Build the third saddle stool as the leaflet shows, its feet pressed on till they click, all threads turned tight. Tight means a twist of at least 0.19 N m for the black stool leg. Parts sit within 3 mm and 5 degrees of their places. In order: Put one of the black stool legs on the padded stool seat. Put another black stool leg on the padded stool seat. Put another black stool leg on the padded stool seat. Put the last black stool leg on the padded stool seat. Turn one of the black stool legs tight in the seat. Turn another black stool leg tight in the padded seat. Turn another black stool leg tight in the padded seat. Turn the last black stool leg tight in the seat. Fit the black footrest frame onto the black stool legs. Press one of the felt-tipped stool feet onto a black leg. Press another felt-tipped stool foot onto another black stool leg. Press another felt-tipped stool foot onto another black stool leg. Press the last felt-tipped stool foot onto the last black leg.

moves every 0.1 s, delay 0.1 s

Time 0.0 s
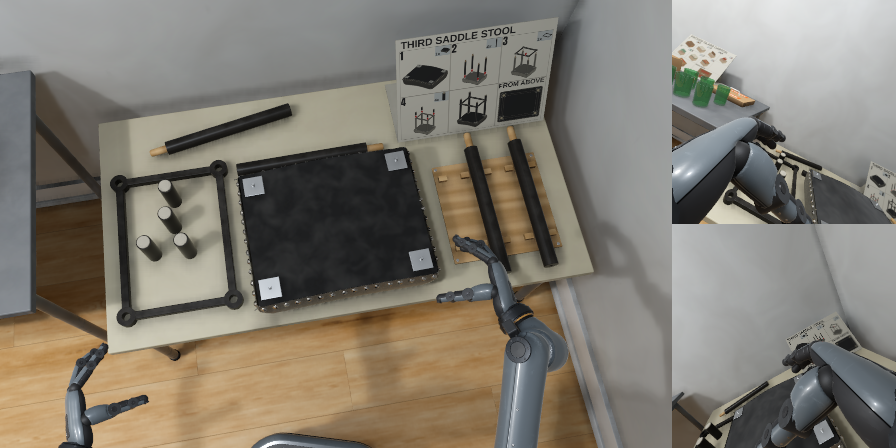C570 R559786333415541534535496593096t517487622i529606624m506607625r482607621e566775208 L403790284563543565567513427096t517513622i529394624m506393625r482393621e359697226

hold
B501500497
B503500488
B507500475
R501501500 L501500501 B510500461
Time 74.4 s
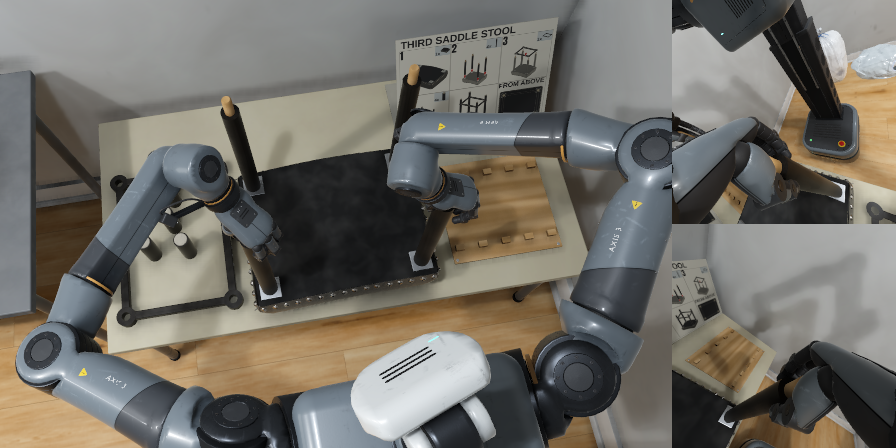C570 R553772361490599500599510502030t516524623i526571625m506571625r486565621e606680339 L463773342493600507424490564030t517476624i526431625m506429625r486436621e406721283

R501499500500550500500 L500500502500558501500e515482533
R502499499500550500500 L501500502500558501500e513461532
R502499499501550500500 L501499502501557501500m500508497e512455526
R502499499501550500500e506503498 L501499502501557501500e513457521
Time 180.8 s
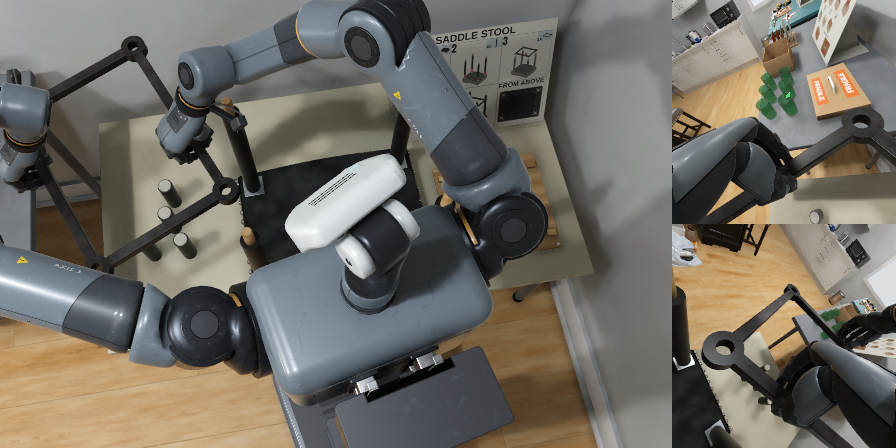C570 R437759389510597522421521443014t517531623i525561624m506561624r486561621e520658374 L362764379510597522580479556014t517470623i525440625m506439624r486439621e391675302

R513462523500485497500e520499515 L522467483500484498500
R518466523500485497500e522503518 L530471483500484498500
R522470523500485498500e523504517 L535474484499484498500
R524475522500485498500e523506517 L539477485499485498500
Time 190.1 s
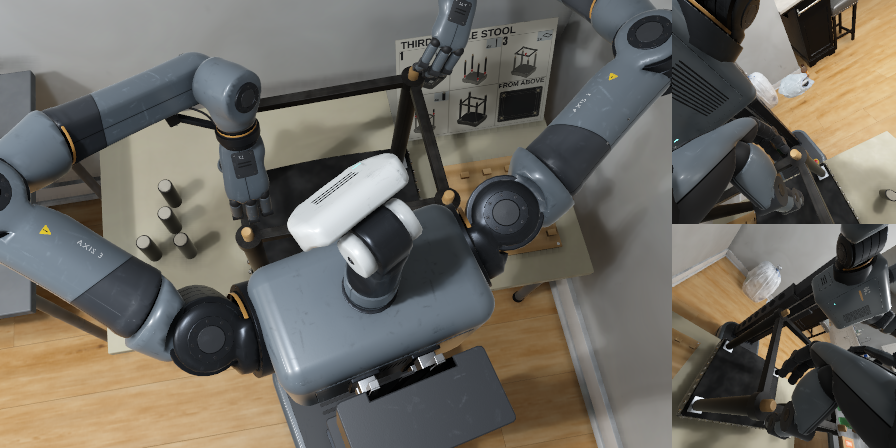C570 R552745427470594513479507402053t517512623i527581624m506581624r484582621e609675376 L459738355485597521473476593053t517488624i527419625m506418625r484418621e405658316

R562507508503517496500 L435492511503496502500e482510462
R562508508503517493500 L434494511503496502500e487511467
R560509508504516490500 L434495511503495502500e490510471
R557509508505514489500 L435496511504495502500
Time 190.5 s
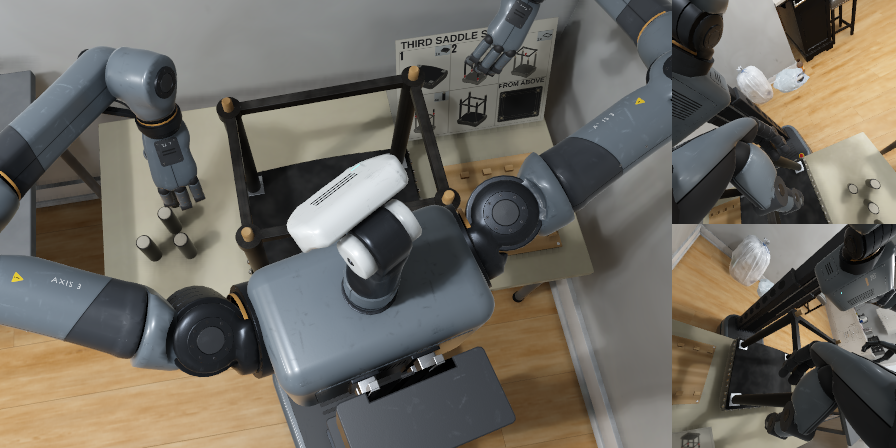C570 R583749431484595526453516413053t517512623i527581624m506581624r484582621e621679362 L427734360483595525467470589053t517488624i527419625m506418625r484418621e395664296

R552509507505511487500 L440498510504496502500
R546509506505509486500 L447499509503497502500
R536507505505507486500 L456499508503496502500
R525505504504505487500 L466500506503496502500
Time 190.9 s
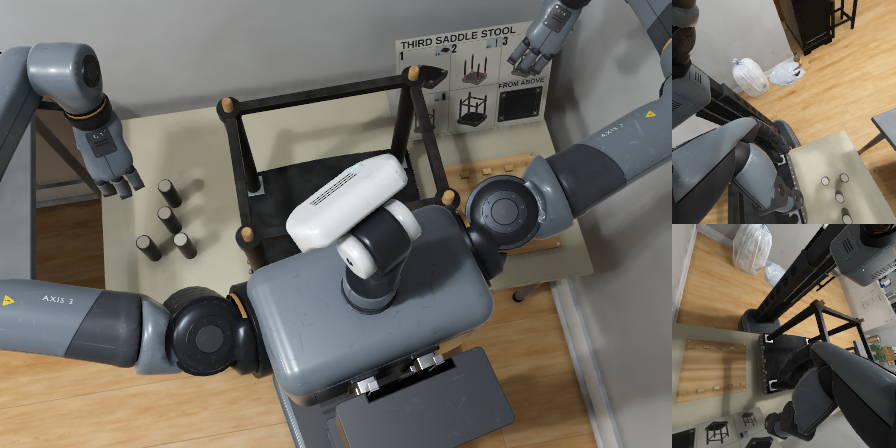C570 R604753434506594534446532422053t517512623i527581624m506581624r484582621e624680357 L404733364480593529462465586053t517488624i527419625m506418625r484418621e393667290

R513503502502503492500 L481500503502498502500
L493500501
hold
hold
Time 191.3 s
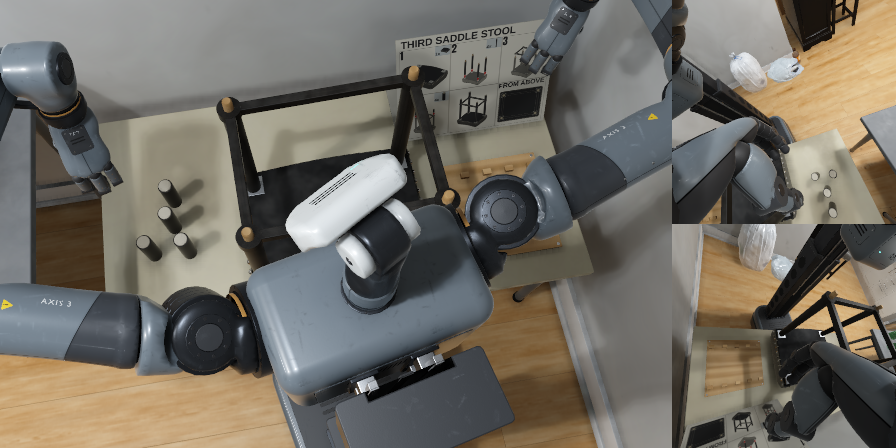C570 R608753435514592536446537424053t517512623i527581624m506581624r484582621e624680357 L399733365478593531461463584053t517488624i527419625m506418625r484418621e393668289

hold
hold
hold
R499500499
hold
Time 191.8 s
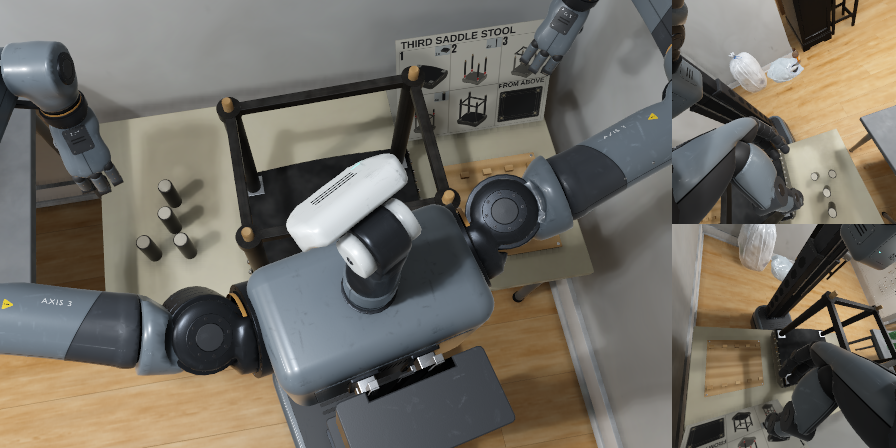C570 R608753435513593536446537424053t517512623i527581624m506581624r484582621e624680357 L399733365478593531461463584053t517488624i527419625m506418625r484418621e393668290

hold
hold
R500501500 L500502500
R500506500e500506501 L500506500e501504500
R500512500e500513501 L500512500e501510500
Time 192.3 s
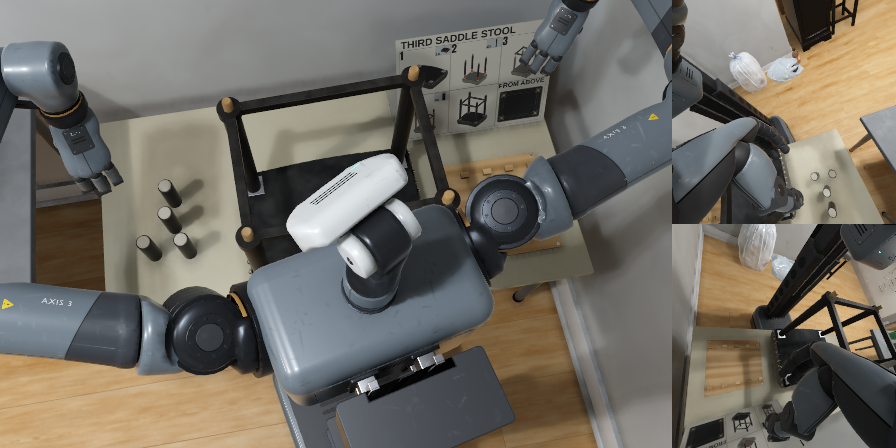C570 R607754435513593536446537424053t517512623i527581624m506581624r484582621e624680357 L399733365478593531461463584053t517488624i527419625m506418625r484418621e393668290

R500518500e500518500 L500517500e500517500
R500523500e500520501 L500522500e500520500
R499525500e499521501 L500526500e500522501
R500524500e499521501 L500525500e500522501
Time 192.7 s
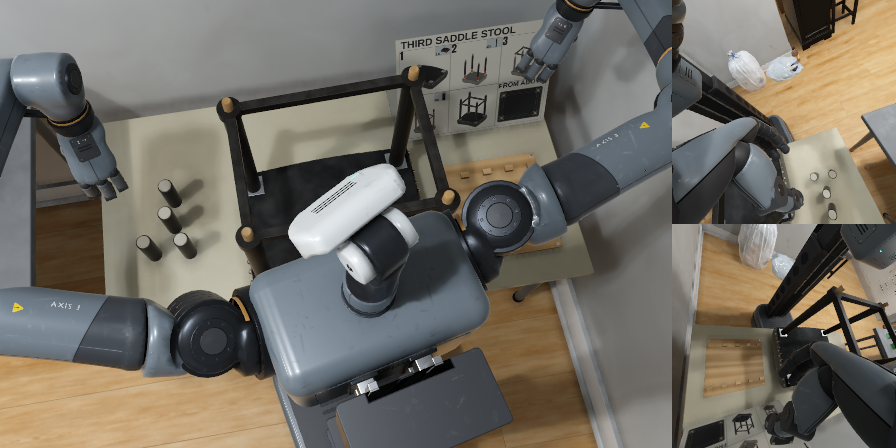C570 R607763435513593535446537424053t517512623i527581624m506581624r484582621e624689357 L399742365478593531461463584053t517488624i527419625m506418625r484418621e393677290

R500521500e500521500 L500522499e500522500
R500521500e500522500 L500520499e500522500
R500521499e500522500 L500520500e500522500
R500520500e500522500 L500521500e500522500
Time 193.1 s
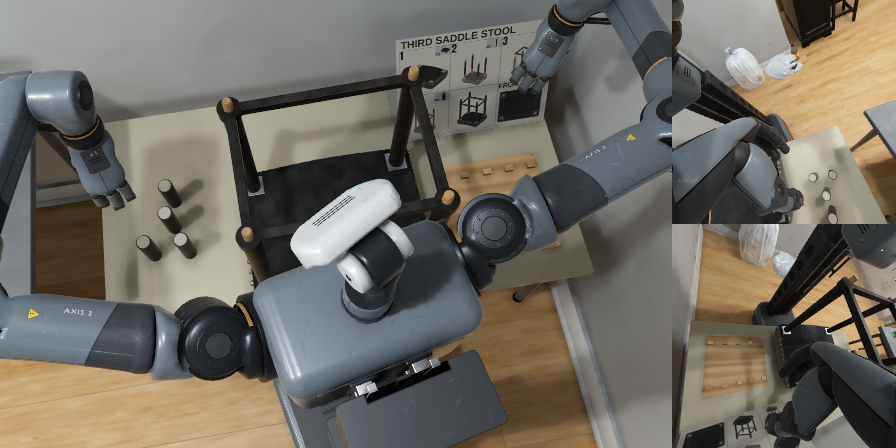C570 R607771435513593535446537424053t517512623i527581624m506581624r484582621e624696357 L399751365478593531461463584053t517488624i527419625m506418625r484418621e393684290

R500522500e500522500 L500522500e500522500
R501522500e500522500 L500521500e500522500
R500521500e500522500 L500521500e500522500
R500522500e500522500 L500522500e500522500
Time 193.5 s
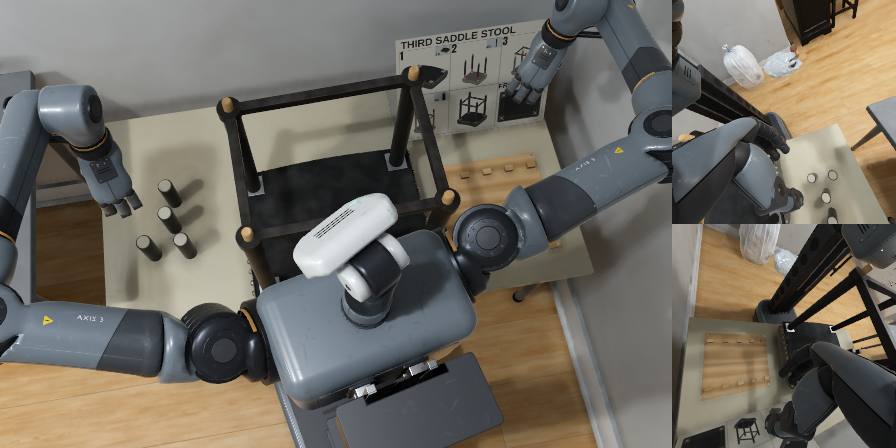C570 R607781435513593535446537424053t517512623i527581624m506581624r484582621e624706357 L399761365478593531461463584053t517488624i527419625m506418625r484418621e393693290

R500522499e500522500 L500522500e500522500
R500521500e500522500 L500522500e500522500
R500518500e501522499 L500519499e500521499
R500514500e501521499 L500514499e500519499
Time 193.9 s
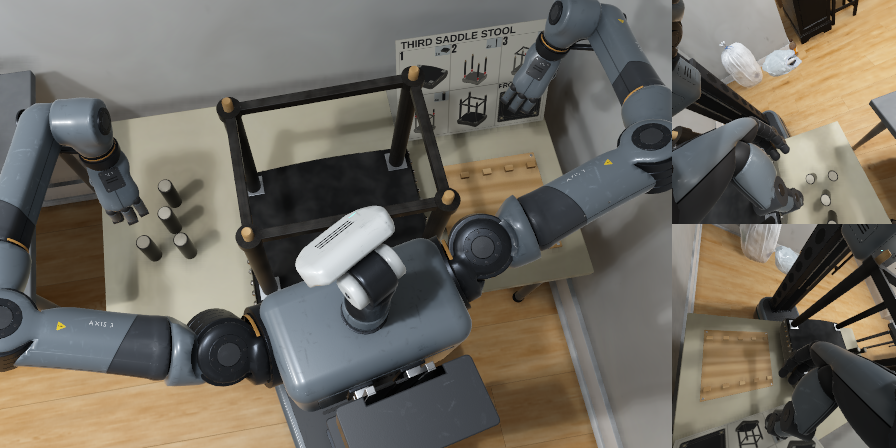C570 R607790435513592536446537424053t517512623i527581624m506581624r484582621e624715357 L399770365478593531461463584053t517488624i527419625m506418625r484418621e393703290

R500508499e501512499 L500507500e501512499
hold
hold
hold
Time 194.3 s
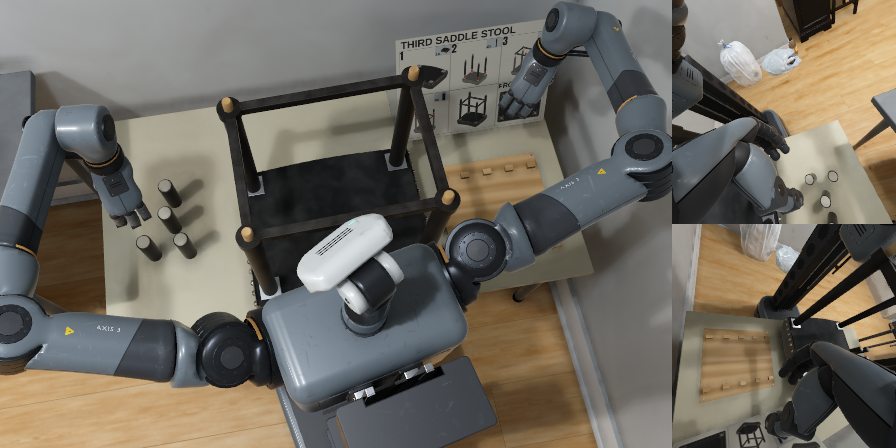C570 R607794435513592536446537424053t517512623i527581624m506581624r484582621e624721356 L399774365478593531461463584053t517488624i527419625m506418625r484418621e393708290

hold
hold
R500500500 L502496501502491496500
L504495505504482493500
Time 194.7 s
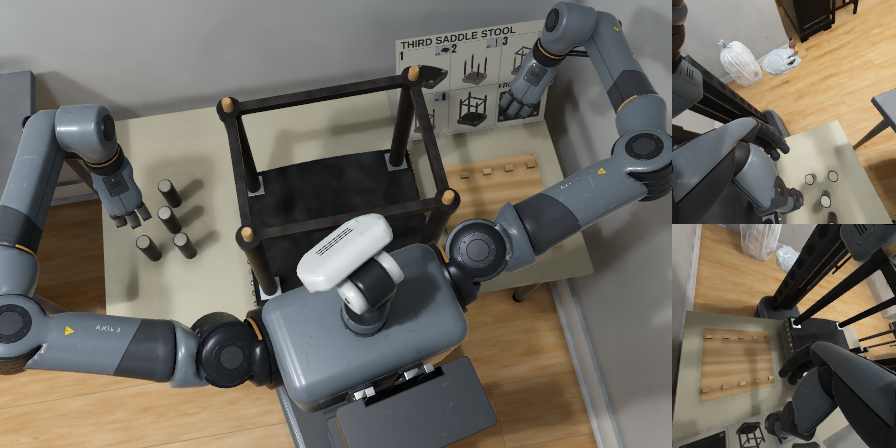C570 R607794435513593535446537424053t517512623i527581624m506581624r484582621e624721357 L400773366478593531456463582053t517488624i527419625m506418625r484418621e393708289

L501511516506476490500
L498531528507472488500
L496545534508472488500
L495550535508474489500
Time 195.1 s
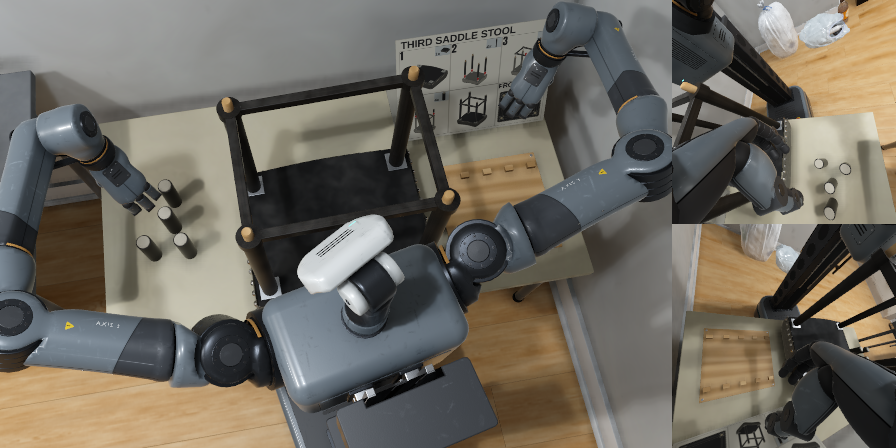C570 R607794435513593536446537424053t517512623i527581624m506581624r484582621e624721356 L400784376481593531423466554053t517488624i527419625m506418625r484418621e391712294

L495552534507475489500e497515523
L494553533507477490500
L494554532507478491500
L494555532506479491500
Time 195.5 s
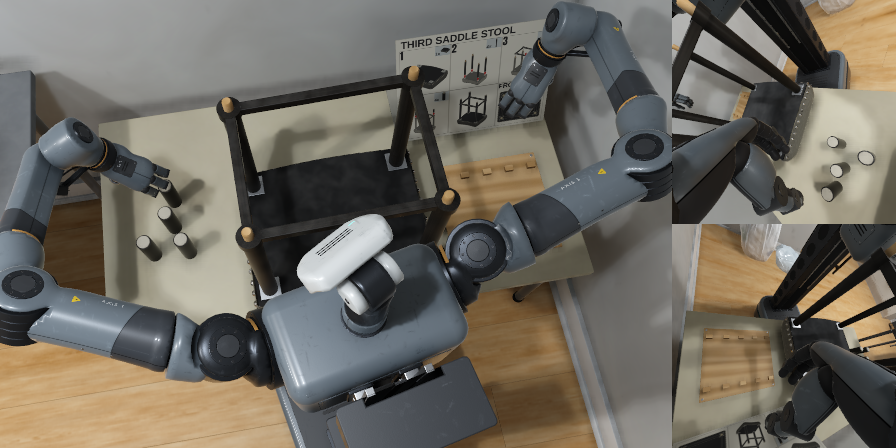C570 R607794435513593536446537424053t517512623i527581624m506581624r484582621e624721356 L398807390483593533405476520053t517488624i527419625m506418625r484418621e390721304

L494555531506479492500
L494556529507479492500
L494555527507480492500
L495554525506481493500
